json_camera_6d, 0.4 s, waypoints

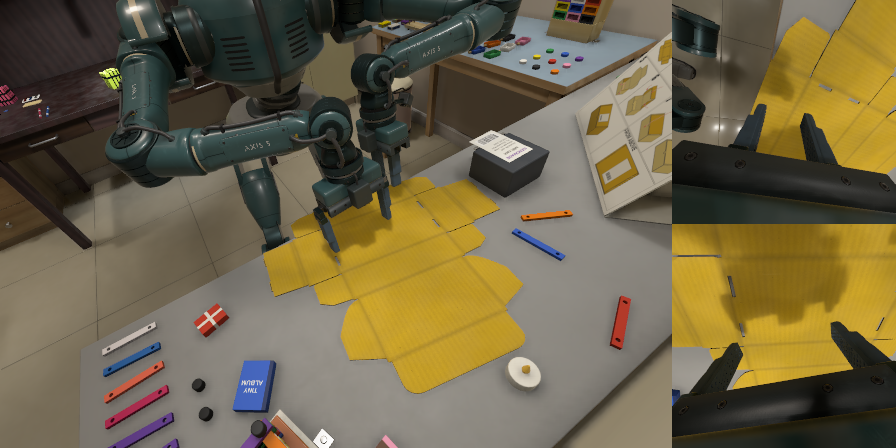R 46 8 594, 26 74 62, 82 -50 26, 110. L 111 -104 684, 23 77 59, 49 43 -75, 44. Base. Camera 1198, -14 -68 -72
{"right": {"position": [0.046, 0.008, 0.594], "rotation": [-0.505, -0.440, 0.743, 0.824, -0.502, 0.262], "gripper": 0.110}, "left": {"position": [0.111, -0.104, 0.684], "rotation": [0.840, -0.464, 0.283, 0.493, 0.434, -0.754], "gripper": 0.044}, "base": [0.000, 0.000, 0.000]}

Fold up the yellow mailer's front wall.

{"right": {"position": [0.048, 0.019, 0.609], "rotation": [-0.336, -0.643, 0.688, 0.934, -0.324, 0.153], "gripper": 0.110}, "left": {"position": [0.093, -0.098, 0.706], "rotation": [0.930, -0.338, 0.146, 0.312, 0.516, -0.798], "gripper": 0.044}, "base": [0.000, 0.000, 0.000]}
